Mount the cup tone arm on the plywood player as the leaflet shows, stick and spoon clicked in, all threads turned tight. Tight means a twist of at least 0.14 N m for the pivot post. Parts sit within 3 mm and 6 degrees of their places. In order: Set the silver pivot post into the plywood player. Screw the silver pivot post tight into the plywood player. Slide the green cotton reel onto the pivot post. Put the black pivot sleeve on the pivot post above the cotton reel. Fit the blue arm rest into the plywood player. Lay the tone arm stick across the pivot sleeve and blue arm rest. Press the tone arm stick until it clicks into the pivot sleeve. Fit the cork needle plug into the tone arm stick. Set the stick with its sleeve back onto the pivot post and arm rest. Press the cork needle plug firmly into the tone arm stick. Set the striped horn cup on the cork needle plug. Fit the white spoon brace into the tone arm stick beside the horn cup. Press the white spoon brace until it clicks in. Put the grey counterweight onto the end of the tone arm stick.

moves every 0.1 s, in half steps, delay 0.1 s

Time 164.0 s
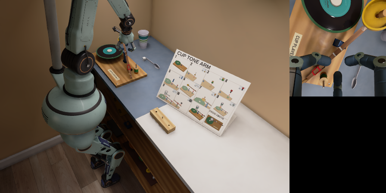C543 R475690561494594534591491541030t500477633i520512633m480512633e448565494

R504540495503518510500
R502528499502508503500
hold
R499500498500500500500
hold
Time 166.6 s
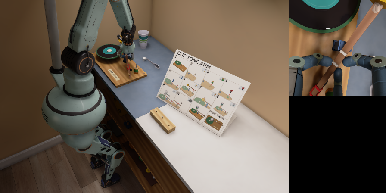C543 R476706563492592538597499524019t500480633i517509633m488508633e458572506

Rt500506497m505496496
Rt500506497i494496496m505496496
Ri497497498
Ri497497499m504497498
Rm503497499
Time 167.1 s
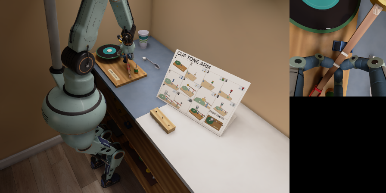C543 R476706563492592538597499524011t500483632i510507629m491507630e458572506

hold
hold
R500494500
R500488500
R500484500
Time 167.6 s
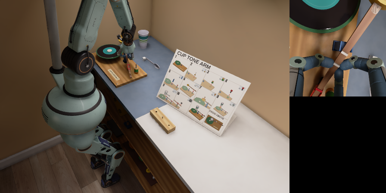C543 R476706563492592538597499524010t500483632i509507630m493507630e458572505

R500484500
R497484500498500501500
R499486498496500501500
R499488498493498500500
R499490498488496501500
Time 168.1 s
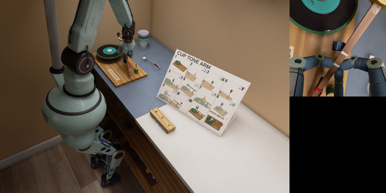C543 R476702563492593537597499524010t500483632i509507630m493507630e455570503

R499492498488496501500
R499492498488496501500
R499492498488496501500
R500492497488496501500
R499492498488496501500
